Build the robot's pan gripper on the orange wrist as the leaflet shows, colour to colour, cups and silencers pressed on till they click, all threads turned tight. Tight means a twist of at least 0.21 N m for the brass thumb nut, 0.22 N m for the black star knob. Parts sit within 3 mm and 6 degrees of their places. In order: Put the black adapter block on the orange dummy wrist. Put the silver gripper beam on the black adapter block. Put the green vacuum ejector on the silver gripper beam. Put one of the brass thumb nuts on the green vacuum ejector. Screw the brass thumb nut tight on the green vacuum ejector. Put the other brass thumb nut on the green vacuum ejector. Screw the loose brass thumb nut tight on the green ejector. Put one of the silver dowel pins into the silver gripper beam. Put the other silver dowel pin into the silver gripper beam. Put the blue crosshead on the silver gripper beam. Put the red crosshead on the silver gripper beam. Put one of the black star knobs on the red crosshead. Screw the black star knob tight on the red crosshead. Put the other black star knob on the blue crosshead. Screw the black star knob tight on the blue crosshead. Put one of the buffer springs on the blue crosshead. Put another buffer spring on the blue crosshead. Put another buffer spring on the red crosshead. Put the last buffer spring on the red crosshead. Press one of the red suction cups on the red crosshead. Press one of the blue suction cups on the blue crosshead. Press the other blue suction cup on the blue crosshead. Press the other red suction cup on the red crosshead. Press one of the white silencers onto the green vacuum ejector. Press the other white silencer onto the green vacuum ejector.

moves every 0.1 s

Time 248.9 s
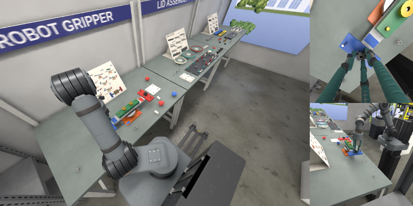C550 R418669342500600500576500565039e444556308

hold
R500500500501486500500
R500500500501462500500
R500500500500447500500
R500500500500442500500
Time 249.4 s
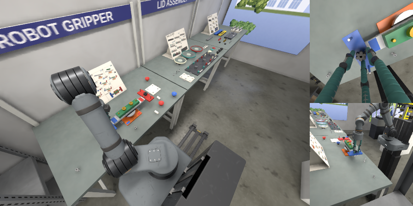C550 R418669342500600500538500593043e444555309

R500500501500441500500
R500500500500441500500
R500500500500441500500
R500500500500442499500
R499500500500441500500
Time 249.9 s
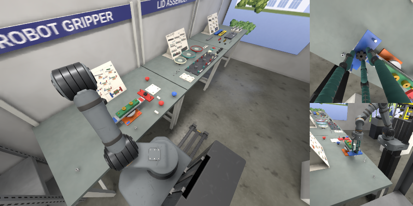C550 R418669342500600500442500581043e444553311

R499500500500441500500
R500500500500442500500
R500500500500442500500
R500500500500442500500e501500503
R500500500499442499500
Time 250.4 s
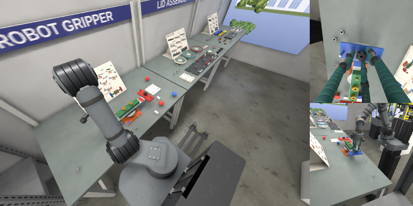C550 R418669342499600501401500483043e445552313

R500500499500441499500
R500500500500441500500
R500500501499441500500
R500500500500441500500
R500501500500442500500
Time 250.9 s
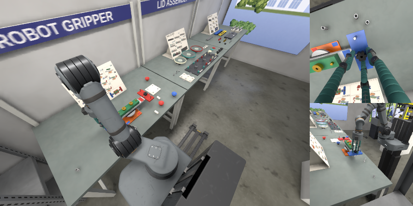C550 R418669342499600500484500401043e446551315

R500500500500442499500
R500500500500441499500
R500500500500442500500
R500500500499454500474
R500500500499479500500
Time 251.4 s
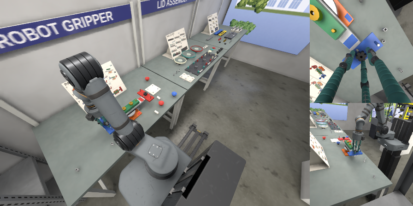C550 R418669342500600500577500436042e448550319

R500500500500495500500
hold
hold
hold
hold
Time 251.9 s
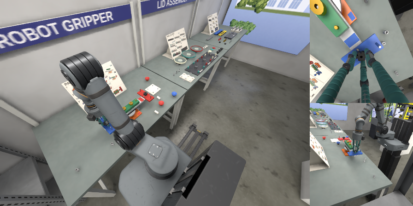C550 R418669342500600500580500440031e448550319

hold
R500500500500514500500
R500500500500537500500
R500500500500553500500
R500500500500558501500
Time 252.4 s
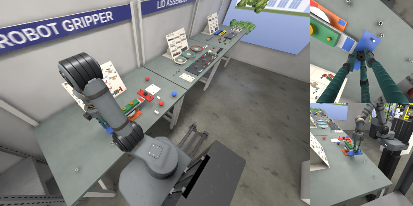C550 R418669342500600500543500410030e447550318

R501500500500559501500e496502492
R501500500500558500500
R501500500500559500500
R501500500500559501500
R501500500500560501500
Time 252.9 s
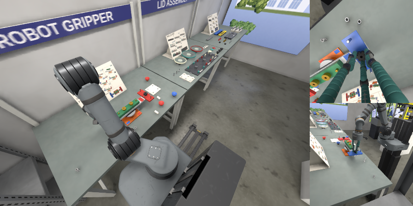C550 R418669342500600500437500422029e445551314

R501500500500559500500
R501500500500558500500
R501500500500559501500
R501500500500559501500
R501500500500560500500
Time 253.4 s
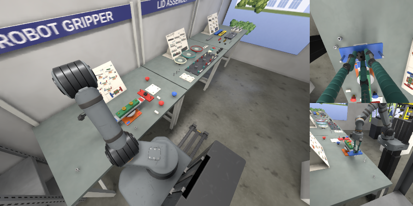C550 R418669342500600500401500512029e445553312

R501500500500559500500
R501500500500558500500
R501500500500558500500
R501500500500560500500
R501500500500560500500
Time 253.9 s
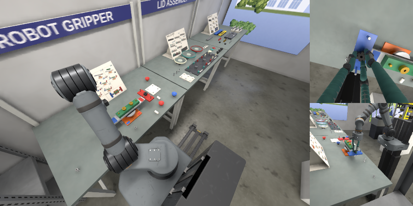C550 R418669342500600500479500598029e444554310

R501500500500559500500
R501500500500559500500
R501500500500558500500
R501500500500546500500
R501500500500521500500
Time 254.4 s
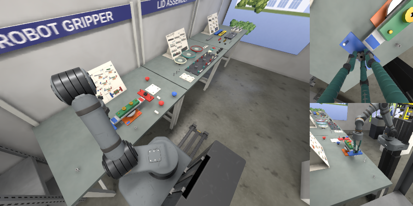C550 R418670342500600500574500567028e444556308

R501500500500505500500
hold
hold
R501500500500499500514
hold
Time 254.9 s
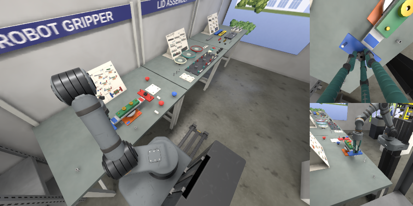C550 R418670342500600500577500564031e444556308

hold
hold
hold
hold
R500500500501487500500
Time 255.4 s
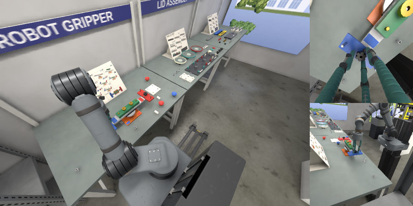C550 R418670342500600500575500566043e444556308

R500500500500463500500
R500500500500446500500
R500500501500441500500
R500500500500442500500
R500500500500441500500
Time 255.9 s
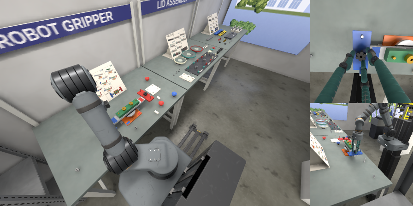C550 R418670342500600500495500600043e444554310

R500500500500441500500
R500500500500441500500
R500500500500441500500e500500502
R500500500500441500500
R500500499500442499500
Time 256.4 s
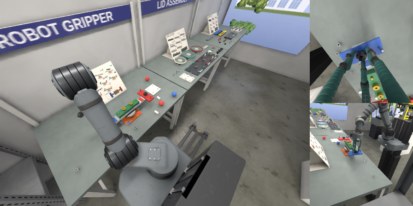C550 R418670342500600501404499528043e444553311

R500500500500441499500
R499500501499441500500
R500500500499441500500
R500500500500441500500
R500500500500442500500
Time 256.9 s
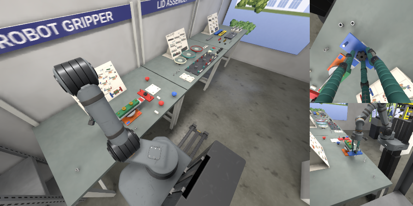C550 R418670342500600500434500425043e445552314

R500500500500442500500
R500500500500442500500
R500500500500442499500
R500500500500441499500
R500500500500441500500
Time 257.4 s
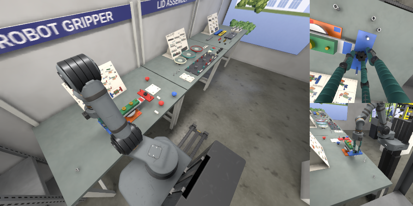C550 R418670342500600501527501404043e446551317

R500500500499441500500
R500500500499454500474
R500500500500478500500
hold
hold
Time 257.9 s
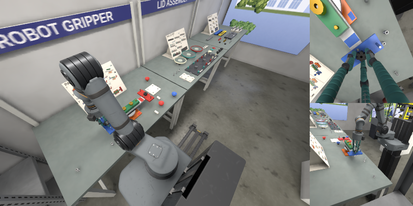C550 R418670342500600500580501440034e448550319

hold
hold
R500500500500514500500
R500500500500537500500
R500500500499553500500
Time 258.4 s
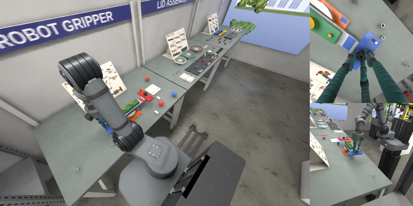C550 R418670342500600500552500415033e447550318

R500500500499558500500
R501500500500559501500
R501500500500559501500e497503492
R501500500500559501500
R501500500500559501500
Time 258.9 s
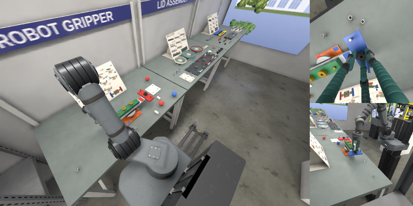C550 R418669342500600500456500410033e445551315

R501500500500560501500
R501500500500559501500
R501500500500559501500
R501500500500559501500
R501500500501559501500
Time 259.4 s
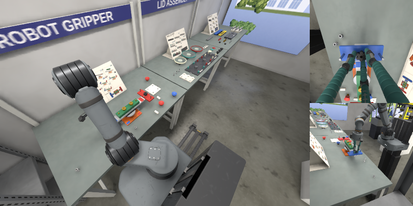C550 R418670342500600499401501512033e444553313

R501500500501559501500
R501500500501559501500
R501500500501559501500
R501500500501560500500
R501500500501559500500
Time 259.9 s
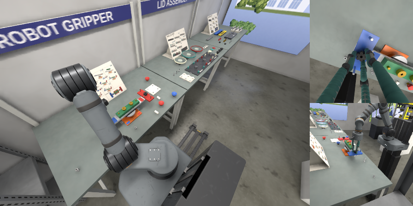C550 R418670342500600499468500595033e444554311

R501500500501559500500
R501500500501559500500
R501500500501559500500
R501500500500558500500
R501500500500546500500
